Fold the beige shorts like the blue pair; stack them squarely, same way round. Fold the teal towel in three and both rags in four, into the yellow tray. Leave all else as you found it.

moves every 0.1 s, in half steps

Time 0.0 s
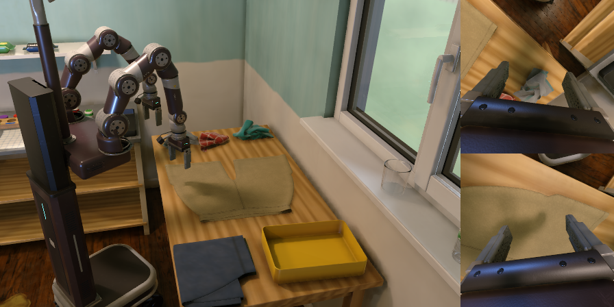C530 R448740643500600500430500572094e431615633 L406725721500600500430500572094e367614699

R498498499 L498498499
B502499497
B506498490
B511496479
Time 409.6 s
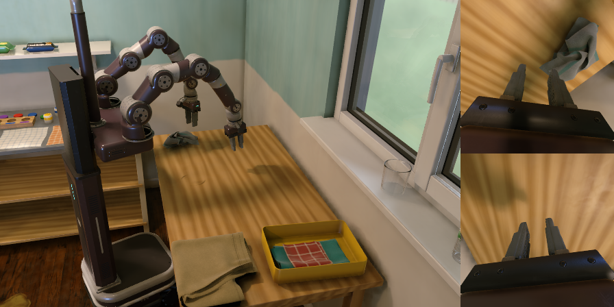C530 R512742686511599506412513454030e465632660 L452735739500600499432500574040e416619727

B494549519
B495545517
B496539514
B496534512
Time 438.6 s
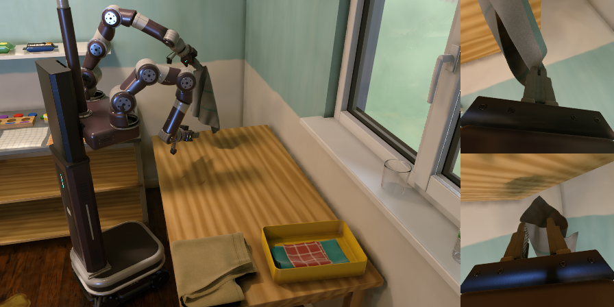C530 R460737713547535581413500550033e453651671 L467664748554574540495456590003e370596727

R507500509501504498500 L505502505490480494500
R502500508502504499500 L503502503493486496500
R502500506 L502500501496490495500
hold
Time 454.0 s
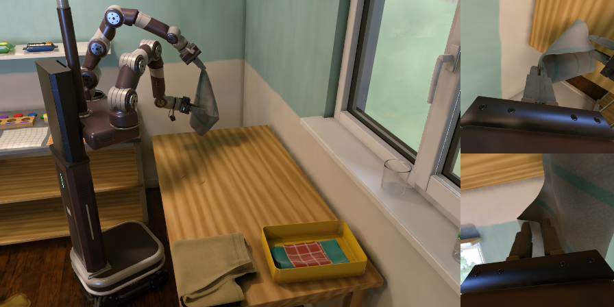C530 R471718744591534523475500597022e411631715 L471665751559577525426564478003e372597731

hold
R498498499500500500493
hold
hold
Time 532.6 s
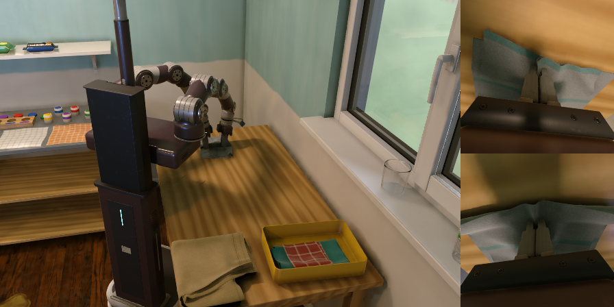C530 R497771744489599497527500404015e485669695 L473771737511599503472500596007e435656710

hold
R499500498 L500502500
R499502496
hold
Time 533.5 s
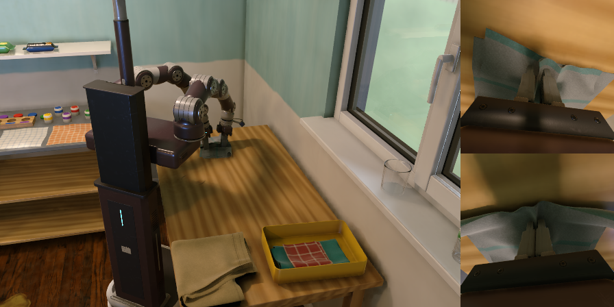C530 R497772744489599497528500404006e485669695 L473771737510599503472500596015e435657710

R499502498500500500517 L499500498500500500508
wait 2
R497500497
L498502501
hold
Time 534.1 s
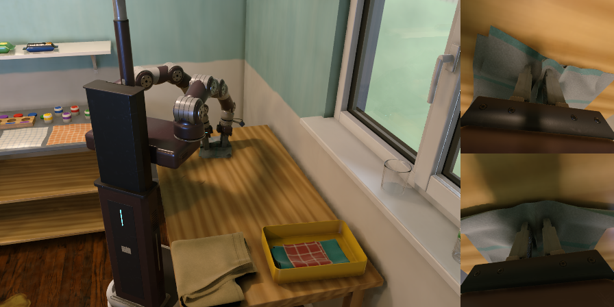C530 R497772744489599497528500404022e485669695 L473771737510599503472500596023e435657710

R499500498501500502508 L498500499500500500507
hold
R498502499500500500500
hold
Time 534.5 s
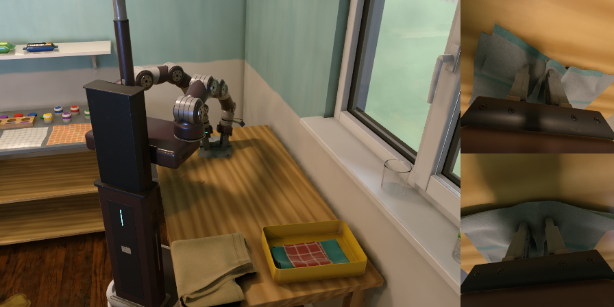C530 R497772744489599497528500404030e485669695 L473771737510599503472500596029e435657710

R499500496500500500508 L498502499499500498508
hold
hold
hold
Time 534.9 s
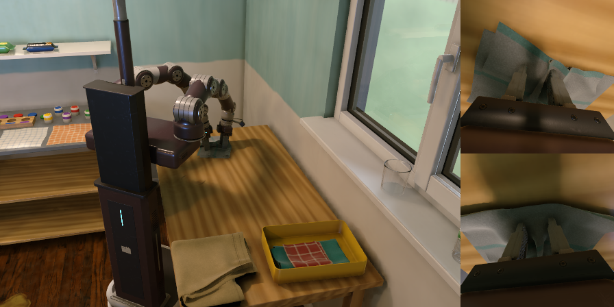C530 R497772744489599497528500404038e485669695 L473771737511599503472500596037e435657710

R499502498500500500507 L498502499500500500508
hold
hold
R499500498 L496500499
R499500498500500500508 L496502499500500500508
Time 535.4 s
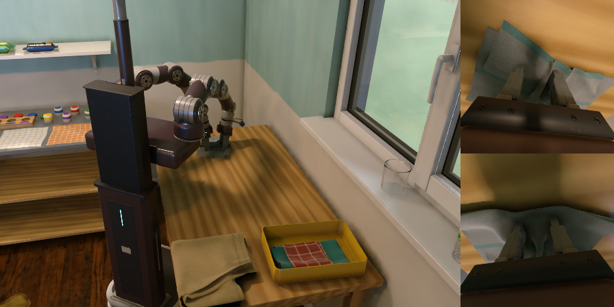C530 R497772744489599497528500404044e485669695 L473771737511599503472500596045e435657710

hold
L498500499
hold
R499502498500500500508 L498502499500500500508
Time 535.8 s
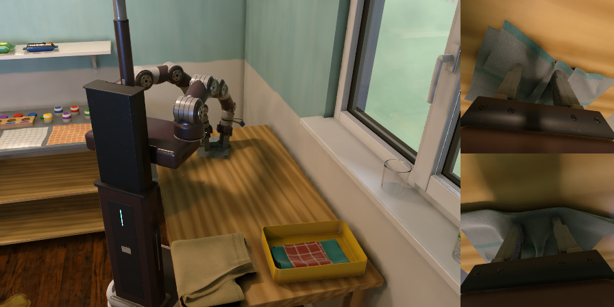C530 R497772744489599497528500404052e485669695 L473771737511599503472500596052e435657710

hold
hold
hold
R499500496500500500508 L498502499498500501507
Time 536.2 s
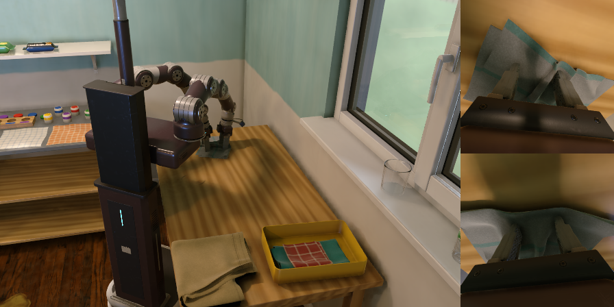C530 R497772744489599497527500404059e485669695 L473771737511599504472499596060e435657710

hold
L498502499500500500500
hold
R498502499500500500508 L498500499500500500508
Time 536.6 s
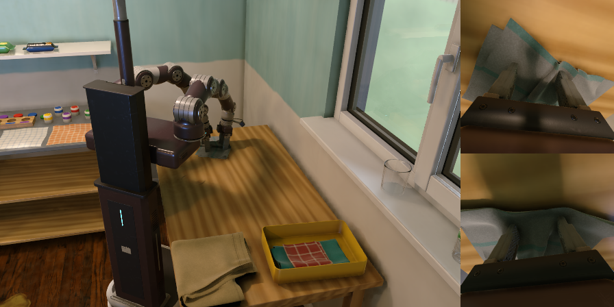C530 R497772744489599497527500404067e485669695 L473771737511599504472499596067e435657710

hold
R499500498 L498502499
hold
R499500498502500499508 L498500499500500500508
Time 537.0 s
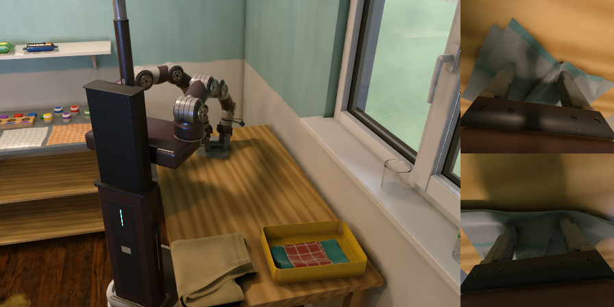C530 R497772744489599496527500404075e485669695 L473771737511599504472499596075e435657710

hold
R498502499
L498502499
R499500498500500500508 L498502501498500501508
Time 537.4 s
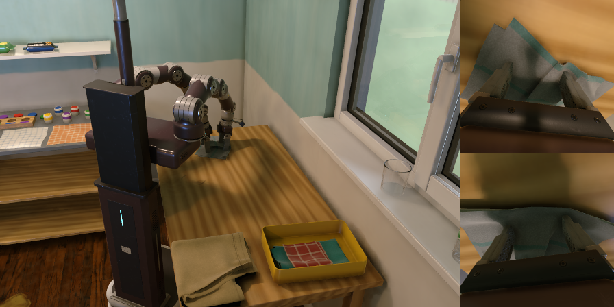C530 R497772744489599497527500404083e485669695 L473771737511599504472499596082e435657710

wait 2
L499500498
R499502498
hold
L498502499499500498500
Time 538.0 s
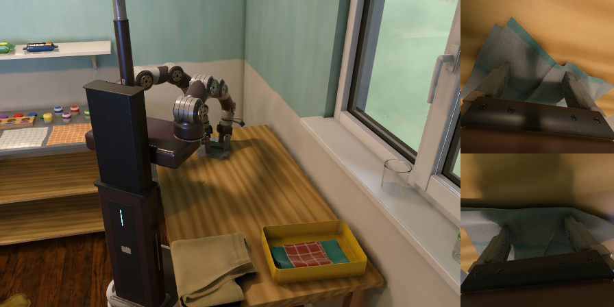C530 R497772744489599497527500404090e485669695 L473771737510599503472500596090e435657710

hold
hold
R497494497500500500497 L499494498500500500497
R497486497 L498486499
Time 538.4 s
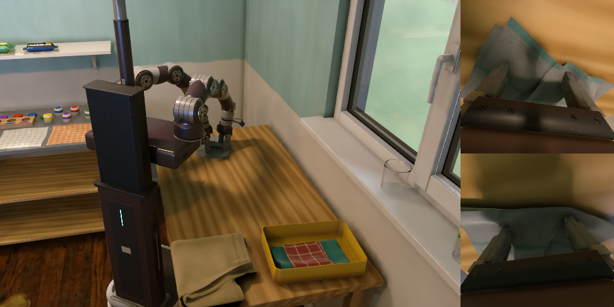C530 R497772744489599496527499404089e485669695 L473771737511599504473499596087e435656710

R499474498 L499474498
R499464496 L498464499
R496456495 L498456499
R496454495500500500497 L498452499500500500497
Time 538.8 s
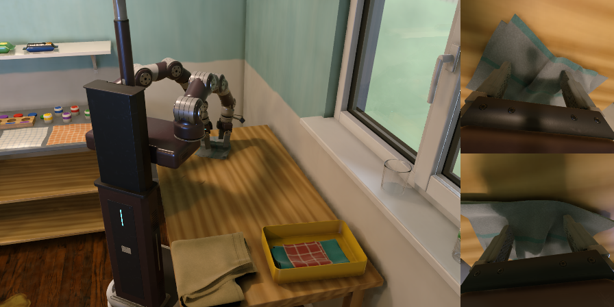C530 R497766743489599497527500404087e485662695 L473765737511599504473500596087e434650709

R497452497500500500507 L499450498500500500507
R497452497 L499450498
R497452497 L498452499
R496454495500498500497 L498452501498500501497
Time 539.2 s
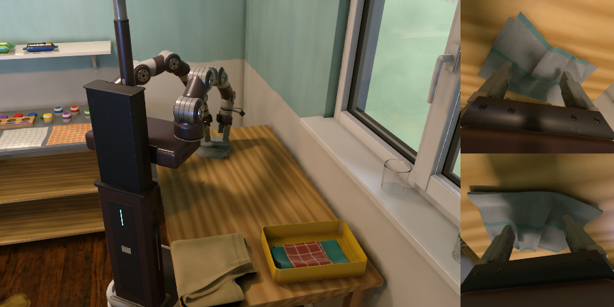C530 R496755743489599497527500404084e484653693 L473753737511599504473499596084e432641708

R496458495 L498456501498500501507
R497464497500500500506 L499462498
R498472499 L499470498
R498480499 L498480499
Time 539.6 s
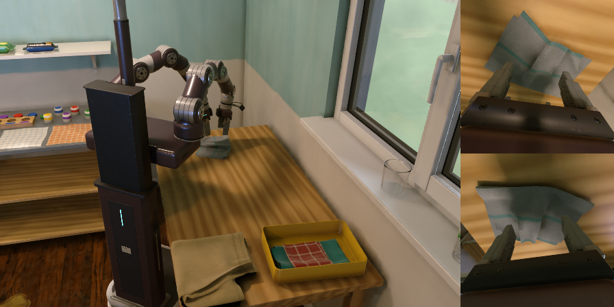C530 R496747742489599498528501404080e484647692 L473745737511599503473500596081e430635707

R499490496 L498490501
L498496501500500500503
hold
L497498497500500500496
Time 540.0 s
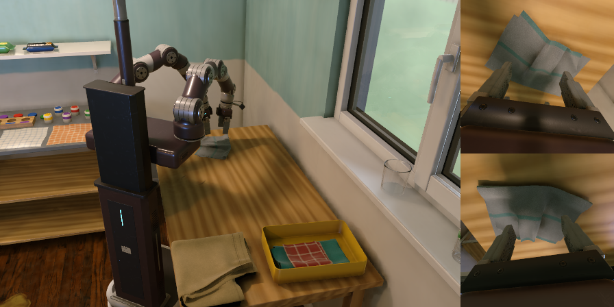C530 R496746742489599497528500404080e484646691 L473744737511599503472500596084e430635707

R498498499500500500496 L498498499500500500492
R501498489 L494498510
R505498480502502499491 L491500526502500499491
R508500471504504501500 L486502539502502501500
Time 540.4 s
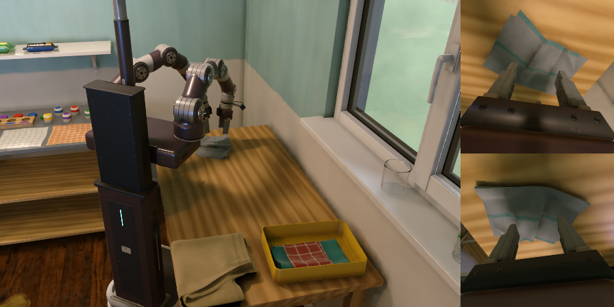C530 R497746740489599498527501404067e484644690 L472744740511599503472500596067e429635708

R510500462504504501489 L483502551501502502489
R511502457504504501500 L481504557501502502500
R508504456506504500488 L481508559502502501487
R502508462508506498500 L484512552502502501500
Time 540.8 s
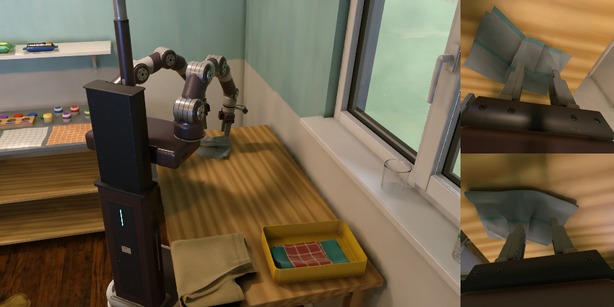C530 R499747732488599503524506403044e486639685 L469746752509600503474499597043e427641714

R493510469508508498486 L488514545502502501487
R470516469508510498500 L493520540502504501500
R449522467508510498488 L495528533502504501488
R437524470507510496500 L498530523502504501500
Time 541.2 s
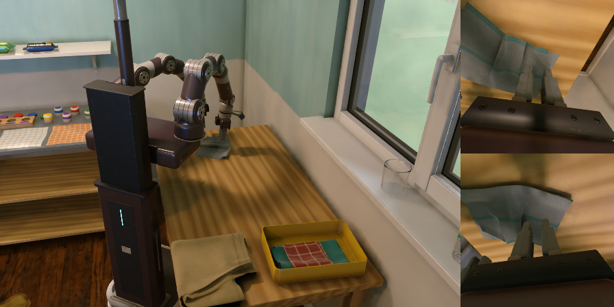C530 R493751725490599510517512402018e483637681 L467751761508600504477498597018e426649719

R433526477505512496492 L502530514502502501492
R434526486506512498500 L501530504502502501500
R435526489503510497490 L502528499502500501490
R438528495503510497500 L504528499501500502500
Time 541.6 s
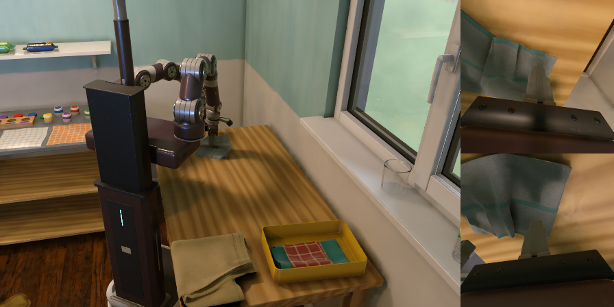C530 R479757722494599515509515402000e474638682 L468757763506600505478497598000e427657720

R446532499503512497500 L501532498
R461536501503510497500 L499536498
R471536500501508498500 L499538498
R481530499501506498500 L499530498
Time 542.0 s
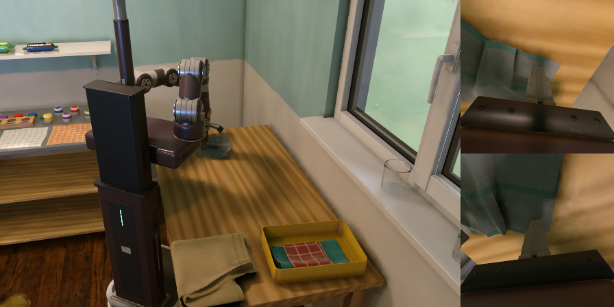C530 R469765722497599516502516401000e467643686 L468765763506600504478497598000e428665720

R489522499501504498500 L499522498
R494510502 L499512498
R498502499
hold
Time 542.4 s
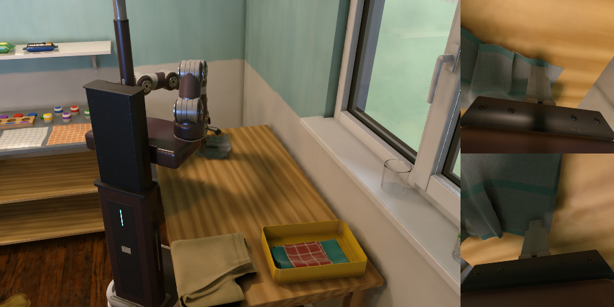C530 R468769722499599517501517401000e466646688 L468769763506600504478497598000e428668720

hold
hold
hold
R499504498 L498502499
R501512498498500499500 L498510499
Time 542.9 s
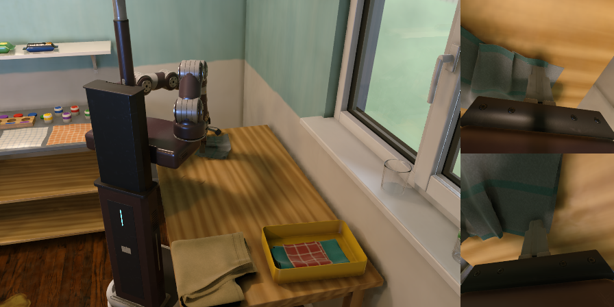C530 R468769722499599517501517401000e466646688 L468769763506600504478497598000e428668720

R502512499 L499512498
R500506500 L500506500
R500502500 L499502498501500502500
L499500498
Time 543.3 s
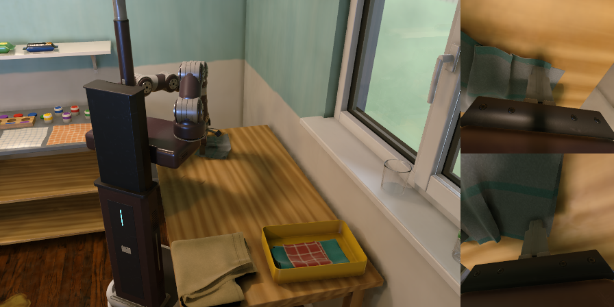C530 R468771722499599516501516401000e466648690 L468771763505600505478497598000e428671720

R499500498 L499500498
R499500498 L498502499
hold
R499500498
